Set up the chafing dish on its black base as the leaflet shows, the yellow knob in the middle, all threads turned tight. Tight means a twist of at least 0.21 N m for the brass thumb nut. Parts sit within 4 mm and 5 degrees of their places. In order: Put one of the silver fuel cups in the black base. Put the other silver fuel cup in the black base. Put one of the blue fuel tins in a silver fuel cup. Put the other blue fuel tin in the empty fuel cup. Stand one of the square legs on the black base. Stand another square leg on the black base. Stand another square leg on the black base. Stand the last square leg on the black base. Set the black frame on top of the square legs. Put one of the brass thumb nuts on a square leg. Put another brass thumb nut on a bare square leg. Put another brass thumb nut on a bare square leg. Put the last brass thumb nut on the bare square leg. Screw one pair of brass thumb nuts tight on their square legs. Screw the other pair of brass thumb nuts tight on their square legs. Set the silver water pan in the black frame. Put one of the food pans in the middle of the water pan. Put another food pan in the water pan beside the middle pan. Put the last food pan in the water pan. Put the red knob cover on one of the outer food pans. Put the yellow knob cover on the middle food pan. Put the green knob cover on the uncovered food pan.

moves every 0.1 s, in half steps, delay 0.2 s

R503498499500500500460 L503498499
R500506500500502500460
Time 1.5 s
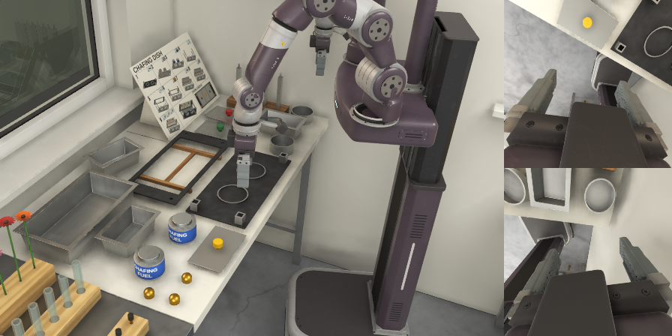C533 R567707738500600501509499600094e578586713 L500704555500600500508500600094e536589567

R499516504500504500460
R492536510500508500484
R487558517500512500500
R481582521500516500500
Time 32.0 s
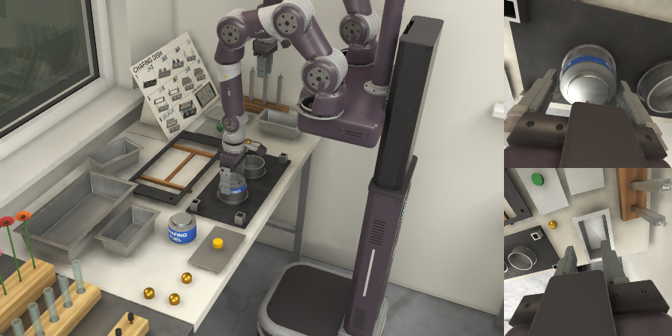C533 R516710728499600499549501587040e545593708 L492755614500600500539500592094e492627614

R496500522500498500500 L503470499
R490502543500496500500 L501446498
R484504565500496500500 L498430493
R480506587502494501500 L484430475
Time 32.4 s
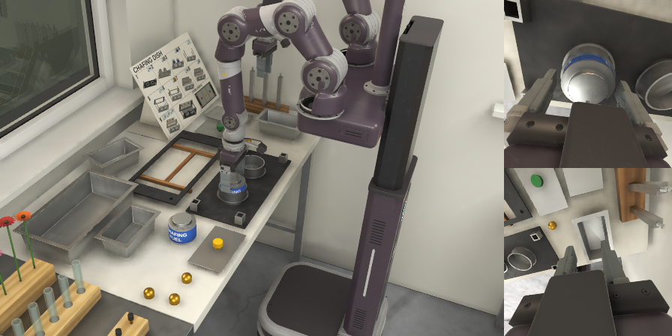C533 R515711731500600499548501588040e544594711 L492751614500600500539500592094e494621613

R477508600502494501500 L468444449
R472512607502492501500e495526530 L449466421e474470428
R471514604502492501500 L435486402
R477518590503494499500 L430504396
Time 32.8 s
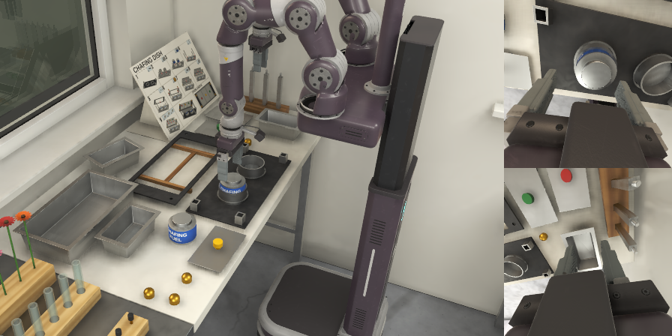C533 R512712747500600499545501589040e543600719 L488739609500600500539500592094e495612607

R481520572503496499500 L433512402
R489516545 L443512418
R498510523 L456510436
R501506509 L466510449
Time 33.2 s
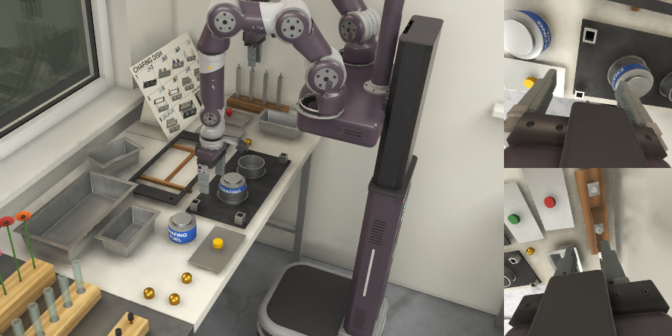C533 R506716767501600499541500591040e541613730 L473739588501600500539500592094e484613587

R500504506 L473512453
R498506506 L474514456
L467518447
R502500501500498500500 L458520435
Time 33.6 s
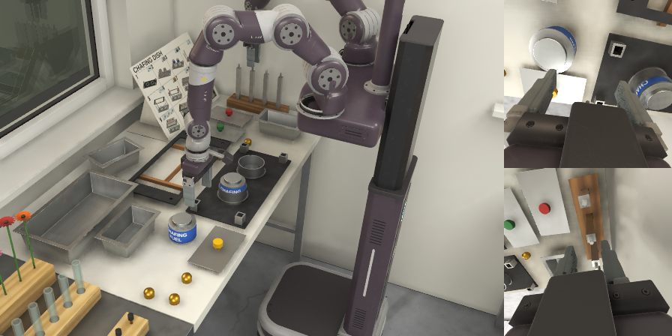C533 R506718770500600500541500591040e540615731 L466742578501600501539499592094e482617579

R503498499 L464518442
L475512458
L488506481
hold
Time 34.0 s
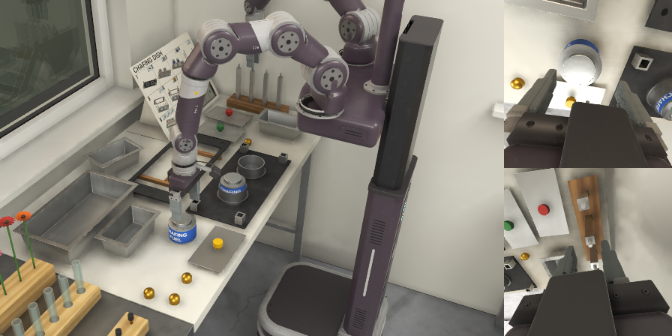C533 R506719770500600500540500592040e540615731 L458746567501600501539499592094e481623572

hold
hold
L503498499499500502500
hold
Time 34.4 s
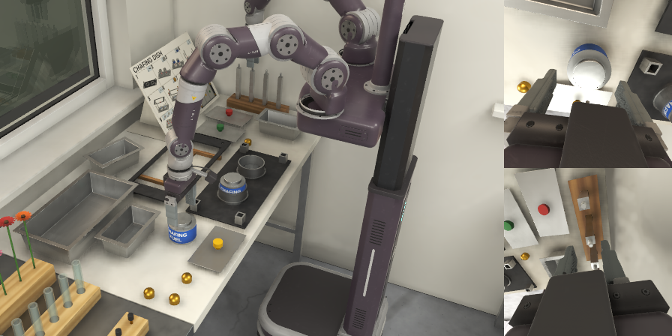C533 R506719770500600500540500592040e540615731 L457746565500600500539499592094e481623572

hold
R501498498
hold
R503498499
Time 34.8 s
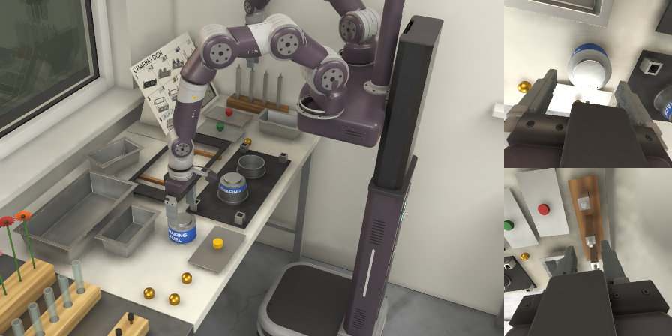C533 R506719770500600500540500592040e540615731 L457746565500600500539500592094e481623572

hold
R503498499
L502502501
L501512503
L500526504
L501542503
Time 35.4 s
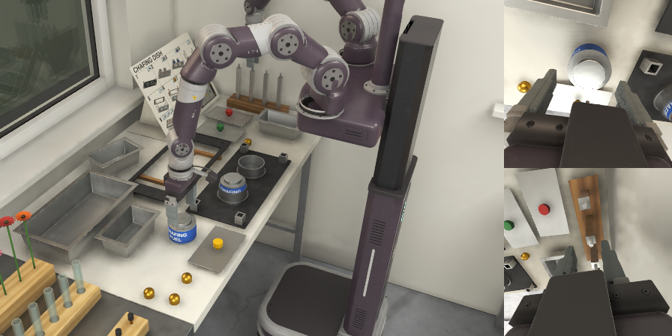C533 R506719770500600500540500592040e540615731 L457747565500600500539500592094e481623572

L502548501
L502540501500500500500
L502526501
hold
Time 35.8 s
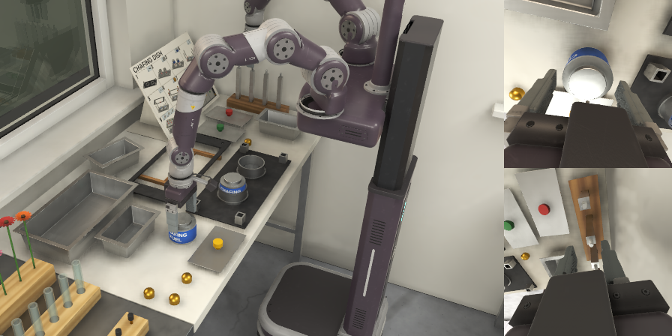C533 R506719770500600500540500592040e540615731 L457756566500600500539500592094e479633572

hold
hold
hold
L501498498500500500481
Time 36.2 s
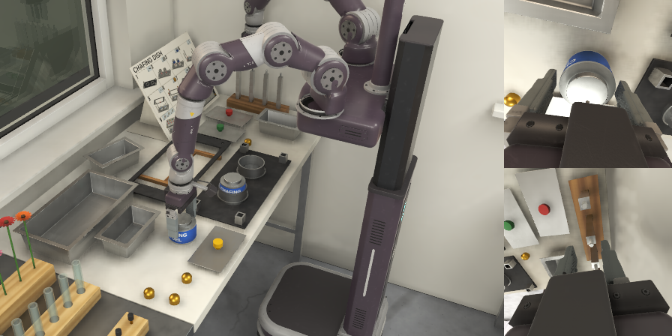C533 R506719770500600500540500592040e540615731 L457758566500600500539500592094e478634572

hold
hold
hold
L502494501500500500495
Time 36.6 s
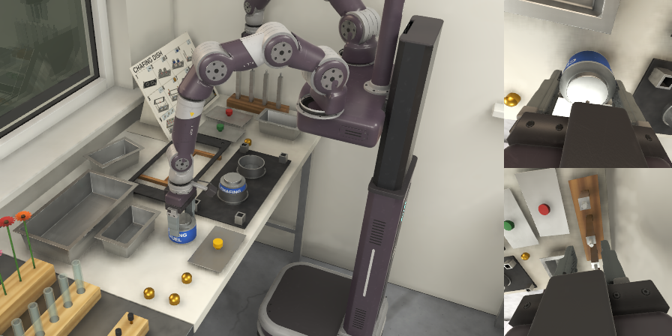C533 R506719770500600500540500592040e540615731 L457758566500600500539500592079e478634572

L502484501
L503466503
L505442508
L515422523
L529410547
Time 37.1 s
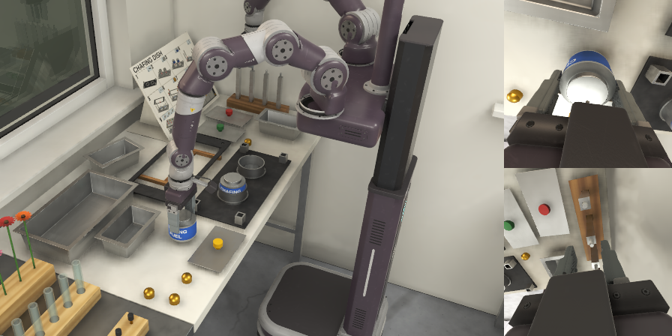C533 R506719770500600500540500592040e540615731 L457754566500600500539500592079e479631572

L541410571
L553424591
L560440602
L564456608
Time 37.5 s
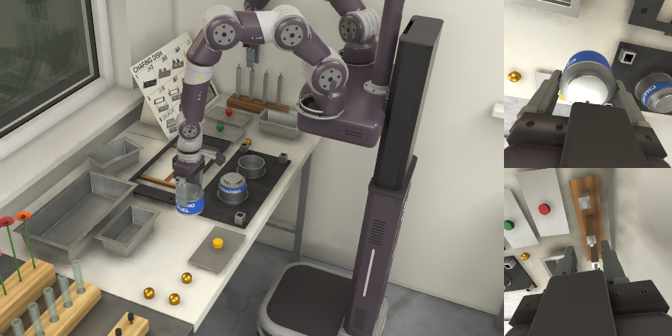C533 R506719770500600500540500592040e540615731 L465735580499600499539501592079e485610583

L567468611
L568478614
L567486616
L569494616
